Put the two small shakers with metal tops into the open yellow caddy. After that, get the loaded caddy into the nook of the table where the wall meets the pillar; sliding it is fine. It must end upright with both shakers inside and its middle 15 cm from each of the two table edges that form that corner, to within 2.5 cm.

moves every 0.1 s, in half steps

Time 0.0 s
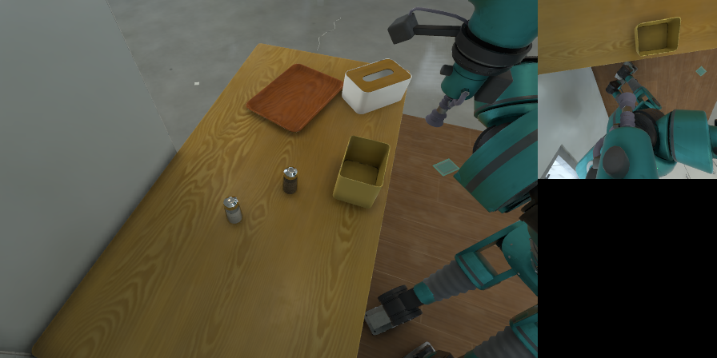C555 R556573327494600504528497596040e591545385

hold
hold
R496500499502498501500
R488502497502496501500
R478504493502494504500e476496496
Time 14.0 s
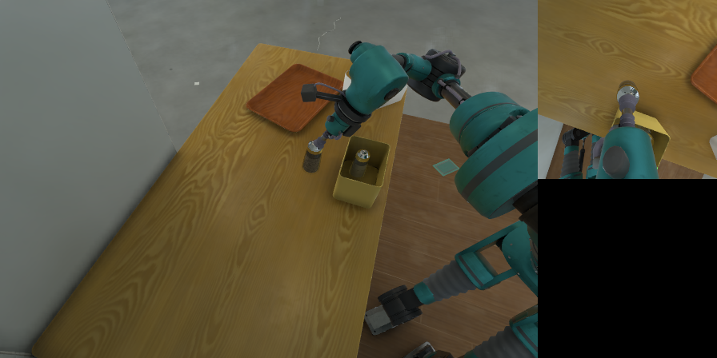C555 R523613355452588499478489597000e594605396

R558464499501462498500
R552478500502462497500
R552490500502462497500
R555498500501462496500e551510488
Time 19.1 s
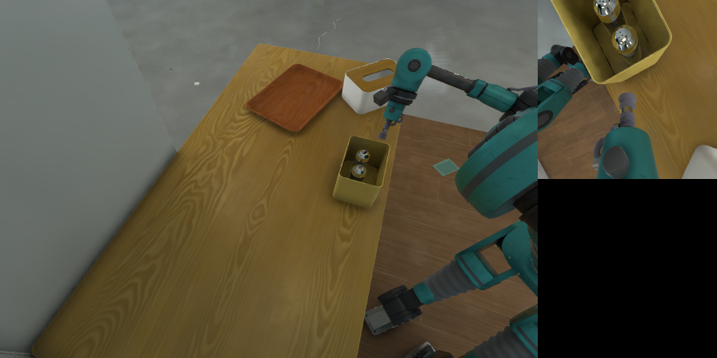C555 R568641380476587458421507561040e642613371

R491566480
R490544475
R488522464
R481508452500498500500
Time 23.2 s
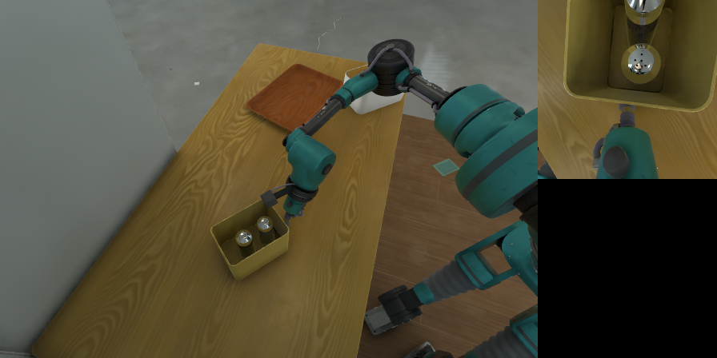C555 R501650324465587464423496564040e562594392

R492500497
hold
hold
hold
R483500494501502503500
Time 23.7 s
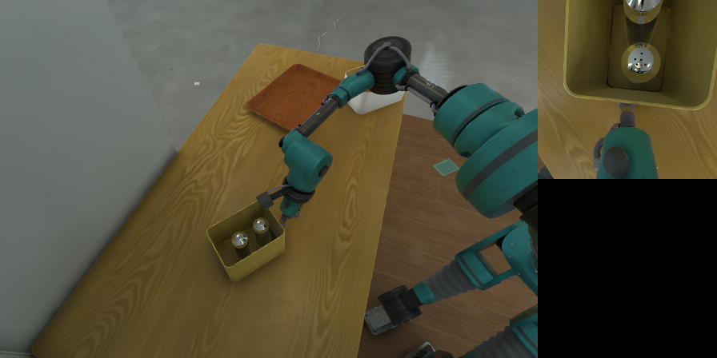C555 R500650323465587464424496564040e561594391

R463500483501504503500
R448500473502506504500
R440500471502508504500
R439500470502508504500e432458451
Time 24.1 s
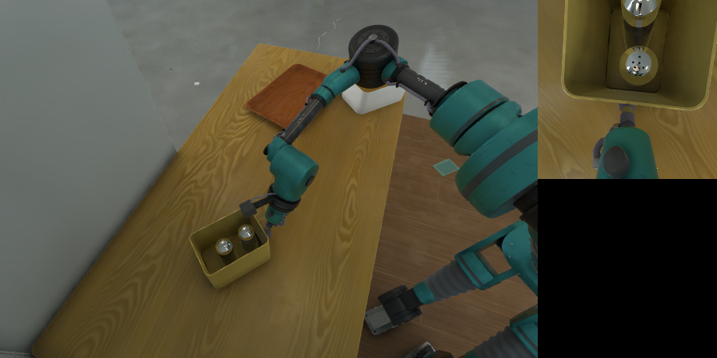C555 R490650318461586467427493567040e548583384

R439500470502508504500e440468449
R439500470502508504500e444476447
R438498467504506505500
R438500467504506505500
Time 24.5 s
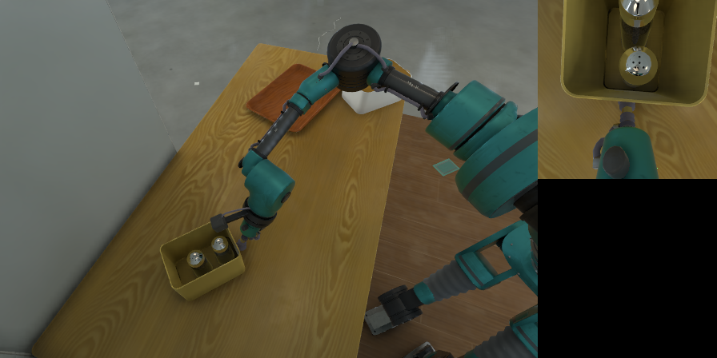C555 R477650311457586471431489571040e535577372

R440500468502508504500
R450498475502506504500
R463500480503504502500
R479500489
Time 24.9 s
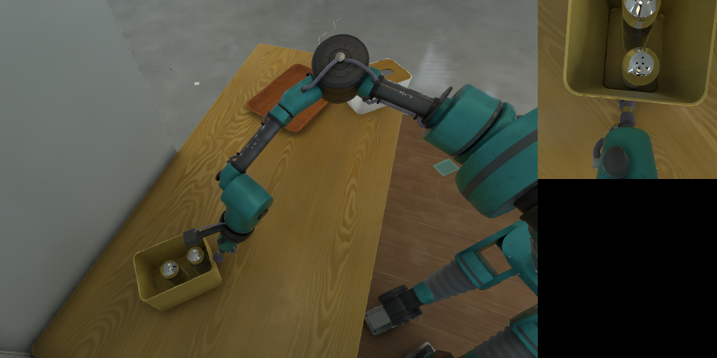C555 R465650305454585475434486574040e527576362

R493500496
hold
hold
R501500517
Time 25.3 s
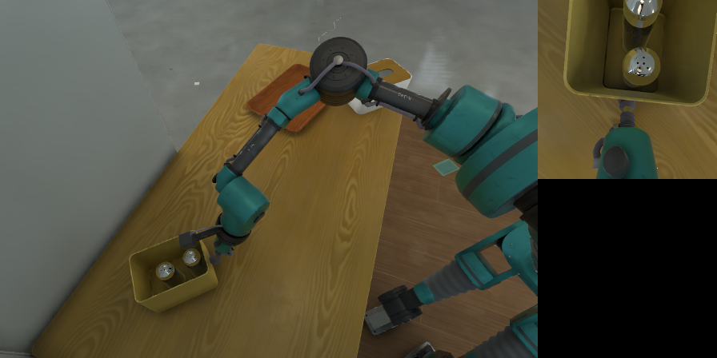C555 R465650305454585475434486574040e527576361

R500500529
R489500521500502500500
R475500503
R459500483502504501500
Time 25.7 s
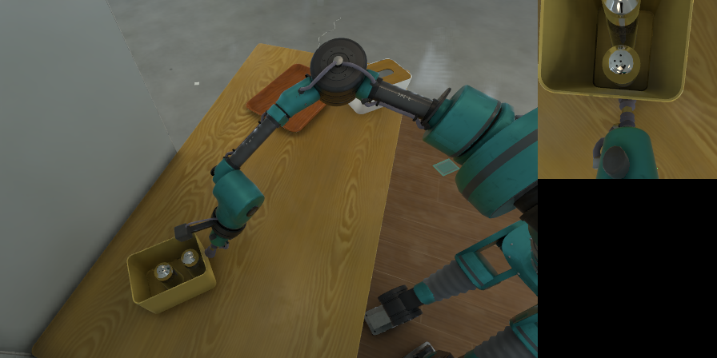C555 R461650308454585476435486575040e527577362

R448500466502506504500
R442500457502506504500
R440500456503504502500
R445500457
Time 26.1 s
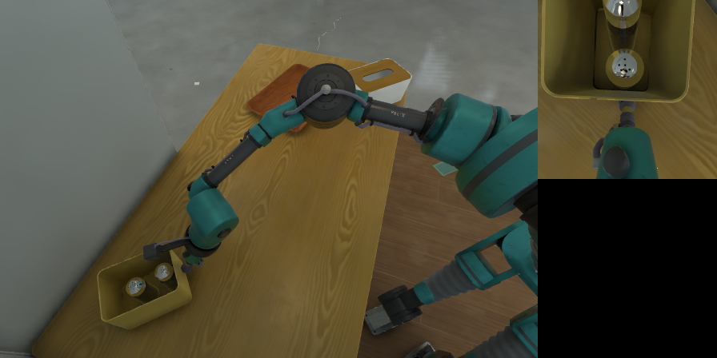C555 R448650299452585480438483577040e521580349

R448500459
R456500464
R467500474
R483500486
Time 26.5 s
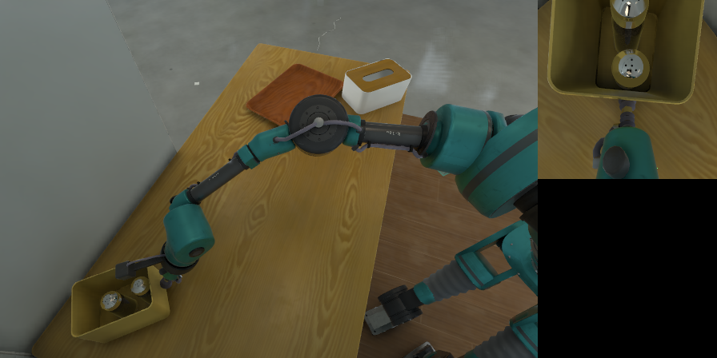C555 R440650292452585479438483577040e517586338

hold
hold
hold
R516488508
R533472515
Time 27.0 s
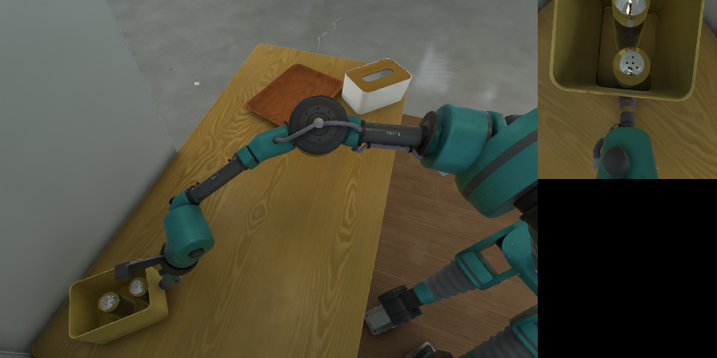C555 R441649293451585480438483577040e517584339

R538444515e517450547
R535418513e522446547
R532402513
R530400512
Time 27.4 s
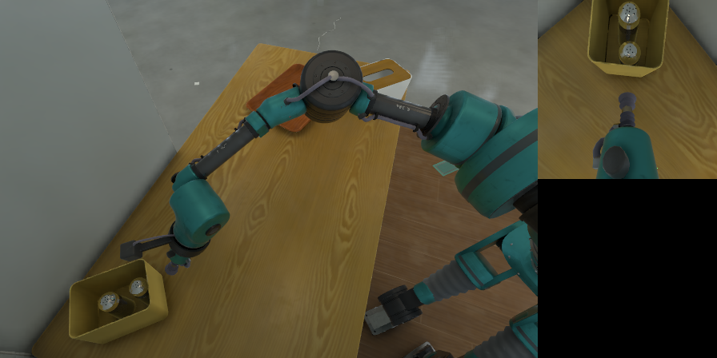C555 R449633296451585479438483577040e522572349

R526414512
R521432509
R511458505
R505480503
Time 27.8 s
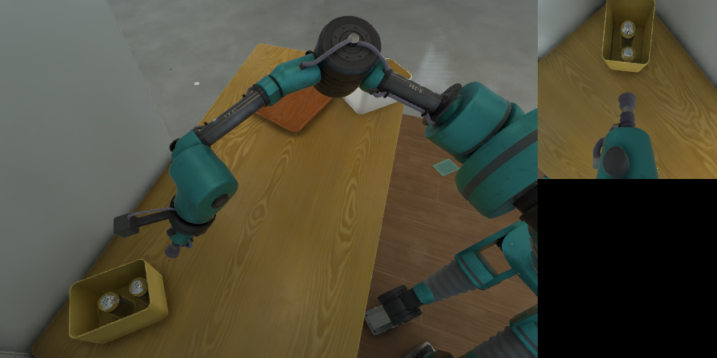C555 R453618298451585479438483577040e526564354

R502494501
hold
hold
hold
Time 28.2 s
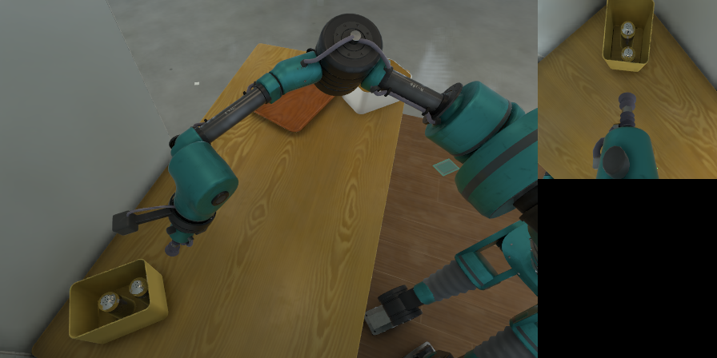C555 R454617298451585480438483577040e526564354

hold
hold
hold
hold
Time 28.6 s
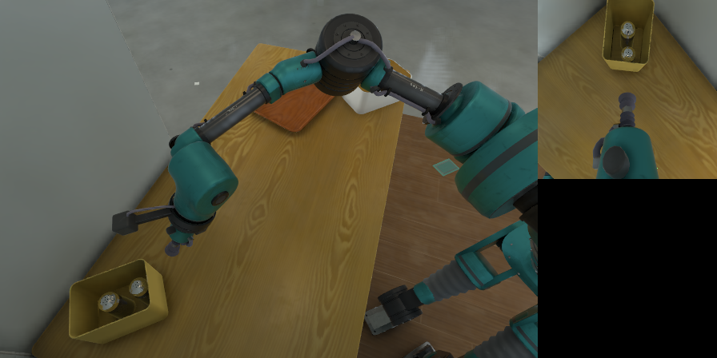C555 R453617298451585480438483577040e526564354

hold
hold
hold
hold
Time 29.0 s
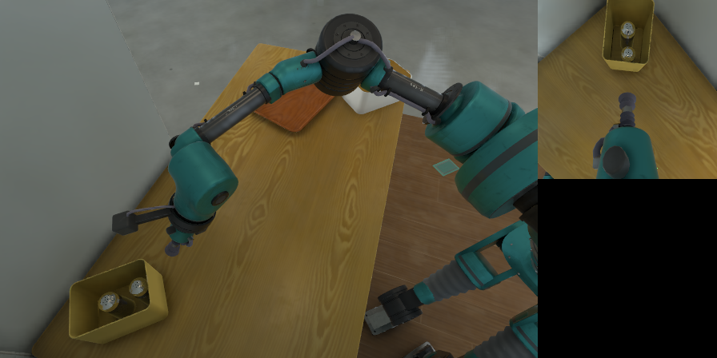C555 R453617298451585480438483577040e526564354

done
